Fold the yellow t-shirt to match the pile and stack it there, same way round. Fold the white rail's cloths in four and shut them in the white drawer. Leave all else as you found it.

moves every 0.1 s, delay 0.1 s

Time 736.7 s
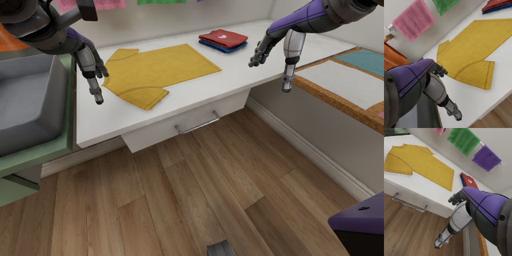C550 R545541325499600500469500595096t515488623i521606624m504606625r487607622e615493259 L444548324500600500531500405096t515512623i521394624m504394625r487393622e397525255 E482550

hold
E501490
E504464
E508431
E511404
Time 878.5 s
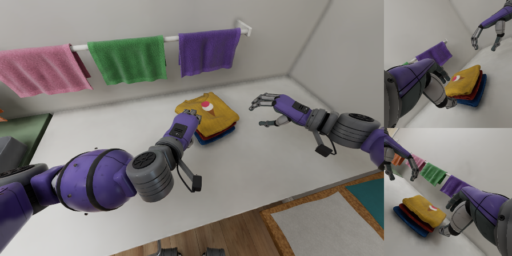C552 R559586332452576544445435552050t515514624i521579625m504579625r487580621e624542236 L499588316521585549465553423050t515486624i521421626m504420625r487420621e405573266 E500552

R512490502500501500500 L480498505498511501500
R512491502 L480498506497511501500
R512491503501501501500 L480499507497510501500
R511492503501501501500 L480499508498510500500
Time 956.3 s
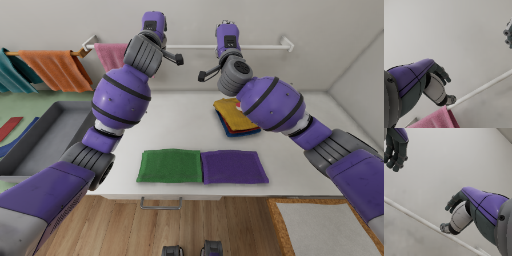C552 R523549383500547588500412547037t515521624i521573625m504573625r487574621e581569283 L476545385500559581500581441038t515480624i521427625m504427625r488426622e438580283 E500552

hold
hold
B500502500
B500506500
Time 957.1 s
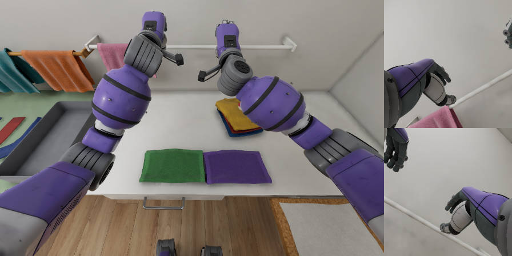C552 R523549383500547588500412547037t515521624i521573625m504573625r487574621e580569284 L476546385500559581500581441038t515480624i521427625m504427625r488426622e436580283 E500552

B500526500
B500528501
B500531501
B500534500
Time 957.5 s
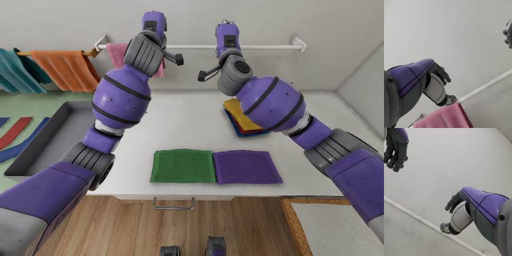C552 R523549383500547588500412547037t515521624i521573625m504573625r487574621e581569284 L476545385500559581500581441038t515480624i521427625m504427625r488426622e438580283 E500552

B500536500
B501537501
B501538501
B500539500
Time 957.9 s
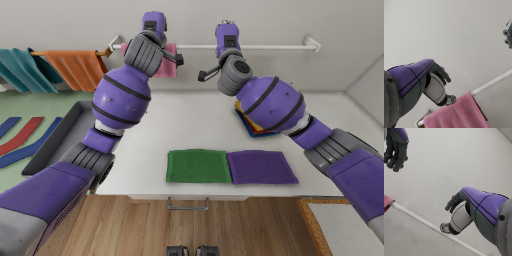C552 R523549383500547588500412547037t515521624i521573625m504573625r487574621e579569284 L476546385500559581500581441038t515480624i521427625m504427625r488426622e436580283 E500552

B500539500
B500538500
B501538501
B501537501
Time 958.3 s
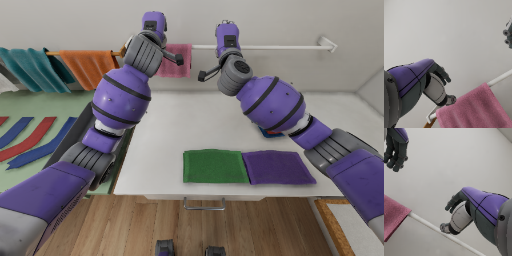C552 R523549383500547588500412547037t515521624i521573625m504573625r487574621e581569284 L476546385500559581500581441038t515480624i521427625m504427625r488426622e438580283 E500552

B500535501
B500532500
B500530500
B500527500
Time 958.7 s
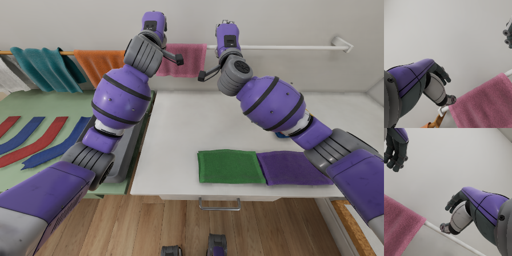C552 R523549383500547588500412547037t515521624i521573625m504573625r487574621e581569284 L476545385500559581500581441038t515480624i521427625m504427625r488426622e438580283 E500552

B500522500
B500519500
B500516500
B500512500
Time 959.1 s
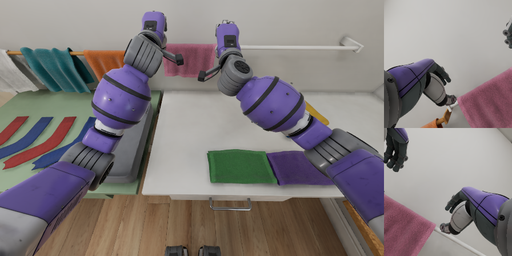C552 R523549383500547588500412547037t515521624i521573625m504573625r487574621e581569284 L476546385500559581500581441038t515480624i521427625m504427625r488426622e438580283 E500552

B501507500
B501503500
hold
hold
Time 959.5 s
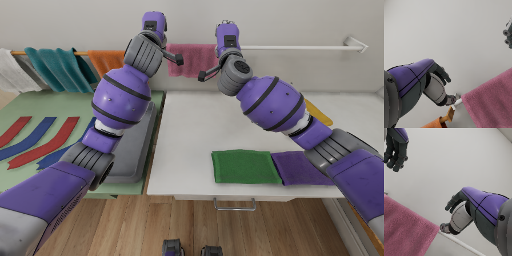C552 R523549383500547588500412547037t515521624i521573625m504573625r487574621e581569283 L476546385500559581500581441038t515480624i521427625m504427625r488426622e438580283 E500552

hold
hold
hold
hold
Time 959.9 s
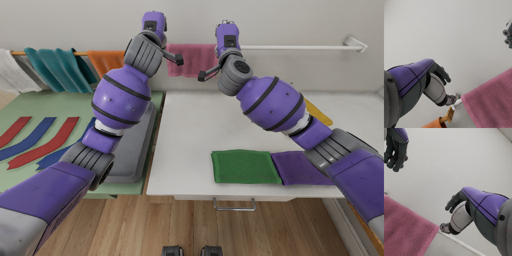C552 R523549383500547588500412547037t515521624i521573625m504573625r487574621e581569283 L476546385500559581500581441038t515480624i521427625m504427625r488426622e438580283 E500552

R501503505 L501503505
R501506510 L501507509
R501507513 L502509511
R501506513 L502508512
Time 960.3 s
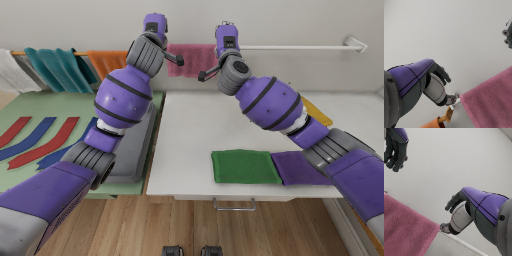C552 R523551387500547588500412547037t515521624i521573625m504573625r487574621e579569284 L477548389500559580500580441038t515480624i521427625m504427625r488426622e439579283 E500552

R502506512 L502508512e501497503
R502507512 L502508511e498495504
R501507513 L501508511e498495504
R501507513 L501508511e499495504
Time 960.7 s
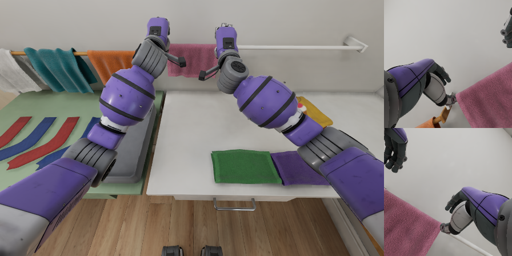C552 R524554392500547588500412547037t515521624i521573625m504573625r487574621e577569285 L477551393500559581500581441038t515480624i521427625m504427625r488426622e439578285 E500552

R501507512 L502509512e501496503
R501506512 L502508511
R502506512 L502508511
R502506512 L501508512501500500500
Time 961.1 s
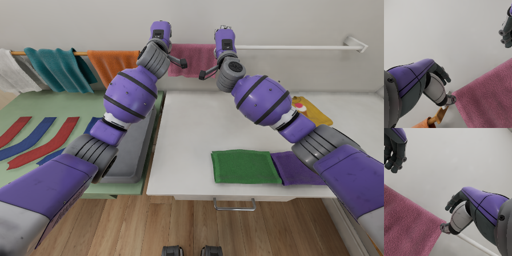C552 R524556397500547588500412547037t515521624i521573625m504573625r487574621e574569287 L478555398500559581500581441038t515480624i521427625m504427625r488426622e441576286 E500552

R501507513 L501508512
R501507512 L502507511
R501505507 L501504507
hold
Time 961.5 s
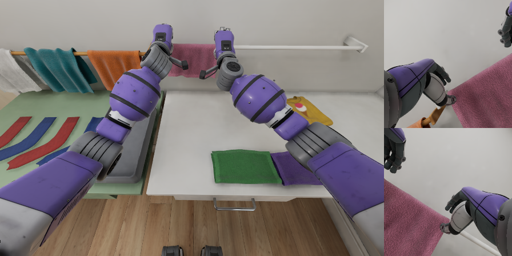C552 R525559402500547588500412547037t515521624i521573625m504573625r487574621e571569288 L479558403500559581500581441038t515480624i521427625m504427625r488426622e443575287 E500552

hold
hold
L500501500
R500501502 L500502501
R500502504 L500503503
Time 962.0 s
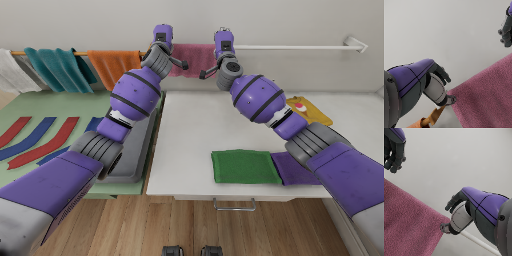C552 R525559402500547588500412547037t515521624i521573625m504573625r487574621e571569288 L479558403500559581500581441038t515480624i521427625m504427625r488426622e444575287 E500552

R500502504 L500503504
R500502504 L500503504
R500502504 L500503504
R500502505 L500503504
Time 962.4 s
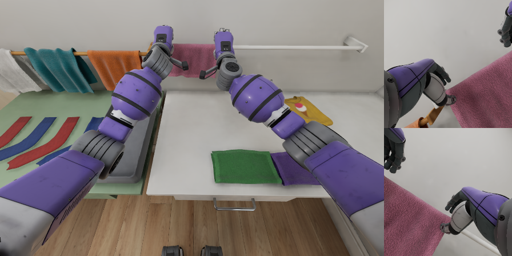C552 R525560404500547588500412547037t515521624i521573625m504573625r487574621e569569289 L479559404500559581500581441038t515480624i521427625m504427625r488426622e445575288 E500552

R500502505 L500502504
R500502504 L500503504
R500502504 L500503504
R500502504 L500503504
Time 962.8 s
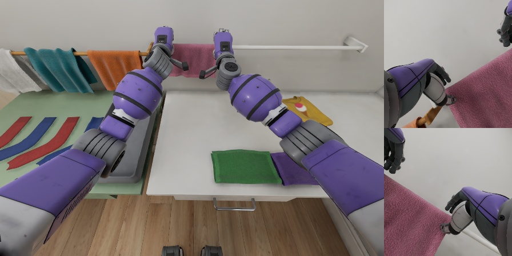C552 R525561406500547588500412547037t515521624i521573625m504573625r487574621e568568290 L479561406500559581500581441038t515480624i521427625m504427625r488426622e446574289 E500552

R500502504 L500502504
R500503505 L500503504
R500502505 L500502504
R500503504 L500503504
